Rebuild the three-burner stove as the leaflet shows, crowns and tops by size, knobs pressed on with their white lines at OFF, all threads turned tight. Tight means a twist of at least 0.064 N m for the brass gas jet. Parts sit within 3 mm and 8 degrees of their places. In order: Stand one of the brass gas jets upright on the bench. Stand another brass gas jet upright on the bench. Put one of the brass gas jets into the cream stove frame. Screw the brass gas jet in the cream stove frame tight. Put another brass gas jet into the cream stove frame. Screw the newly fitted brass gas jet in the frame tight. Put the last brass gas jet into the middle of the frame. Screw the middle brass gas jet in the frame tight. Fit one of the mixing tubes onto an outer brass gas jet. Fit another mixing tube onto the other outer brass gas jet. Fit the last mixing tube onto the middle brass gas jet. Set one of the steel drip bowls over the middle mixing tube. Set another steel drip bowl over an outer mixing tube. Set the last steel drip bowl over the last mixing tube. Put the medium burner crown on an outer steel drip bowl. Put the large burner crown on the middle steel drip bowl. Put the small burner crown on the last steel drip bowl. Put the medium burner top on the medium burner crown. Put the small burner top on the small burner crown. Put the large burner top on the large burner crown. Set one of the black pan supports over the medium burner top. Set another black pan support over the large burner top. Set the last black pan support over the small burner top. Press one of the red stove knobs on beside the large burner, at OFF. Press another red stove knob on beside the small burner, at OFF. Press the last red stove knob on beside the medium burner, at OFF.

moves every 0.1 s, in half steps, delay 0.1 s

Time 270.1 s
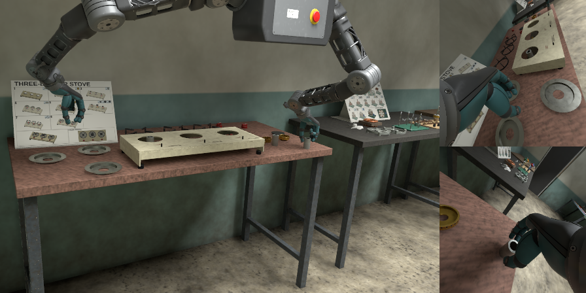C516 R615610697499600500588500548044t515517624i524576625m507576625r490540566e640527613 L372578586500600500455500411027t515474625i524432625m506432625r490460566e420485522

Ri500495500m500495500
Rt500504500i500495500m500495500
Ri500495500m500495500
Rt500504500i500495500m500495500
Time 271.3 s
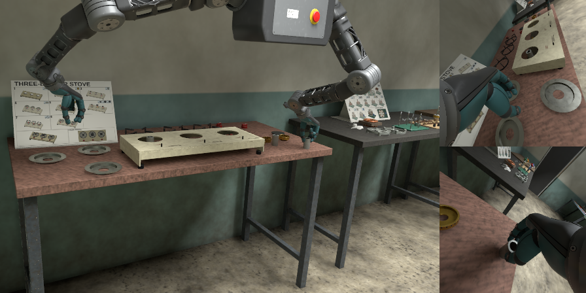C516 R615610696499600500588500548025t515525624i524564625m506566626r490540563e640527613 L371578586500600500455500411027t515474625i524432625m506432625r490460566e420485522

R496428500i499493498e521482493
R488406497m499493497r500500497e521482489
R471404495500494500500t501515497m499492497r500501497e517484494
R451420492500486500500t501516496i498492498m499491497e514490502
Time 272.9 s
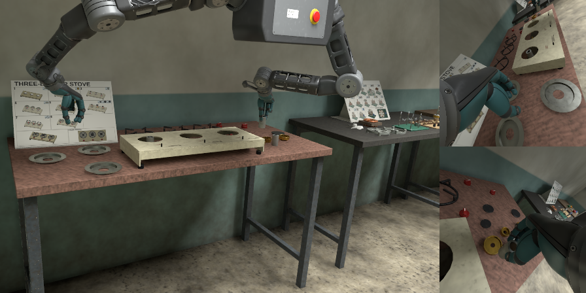C516 R554585686500600501536499593024t515526624i524564625m506565626r490543556e631533626 L372578586500600500455500411027t515474625i523432625m506432625r490460566e420485522

R387500481500462500500
R387500481500464500500
R387500481500464502500
R391500483500464502500e439514529
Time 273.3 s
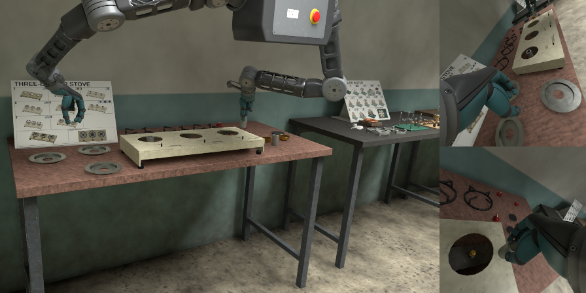C516 R531585682500600501511499599024t515526624i524564625m506565626r490543556e619539631 L372578586500600500455500411027t515474625i523432625m506432625r490460566e420485522

R416506486500464502500
R453514493500468500500
R486516498498476500500
R500510500
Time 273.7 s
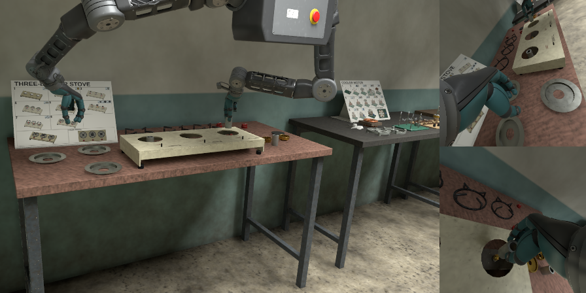C516 R517587679500600501488499599024t515526624i524564625m506565626r490543556e610540637 L371577586500600500455500411027t515474625i524432625m506432625r490460566e420485522

R500500500500496502500
R500500500
hold
R500504502
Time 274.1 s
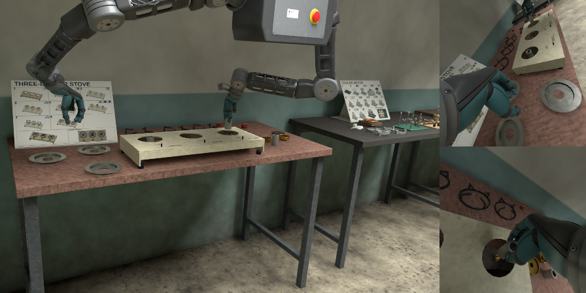C516 R517588679500600501485499599024t515526624i524564625m506565626r490543556e611540637 L372578586500600500455500411027t515474625i524432625m506432625r490460566e420485522

R500518500
R498538500
R500552498500500498500
R498556498
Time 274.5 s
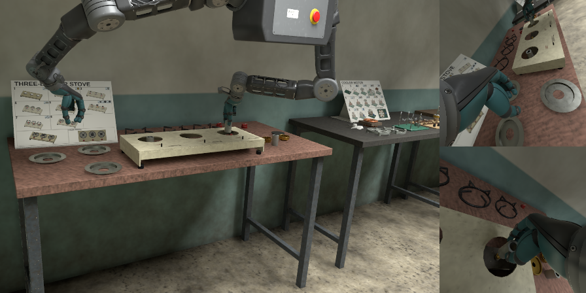C516 R517593679500600501485499599024t515526624i524564625m506565626r490543556e611540637 L372578586500600500455500411027t515474625i524432625m506432625r490460566e420485522

R498544498500500498500
R500532500t502517495m500491496
R500524500
R500522500
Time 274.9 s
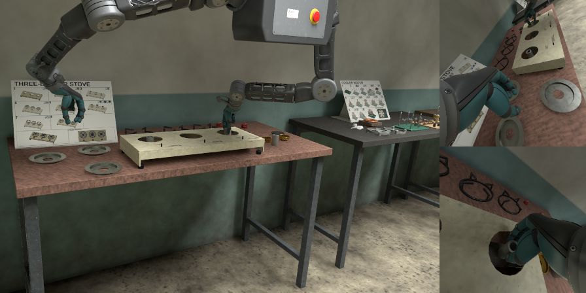C516 R517601679501600501485499599024t515526624i524564625m506565626r490543556e609541636 L371577586500600500455500411027t515474625i524432625m506432625r490460566e420485522

hold
R500504500
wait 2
Rt502514497i498494499m500494498
Rt501505499i499498499m500498499
Rt500499500i500501500m500501500
Rt500497500i501503500m500503500
